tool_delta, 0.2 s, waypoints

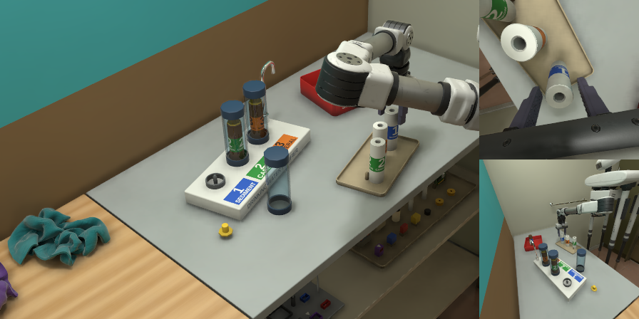R 308 992 1510, 0 100 1, -63 -1 77, 54. Base. Camera 1949, -5 59 81, 100 8 0

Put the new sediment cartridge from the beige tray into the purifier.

R500500500500500500460 B500500500
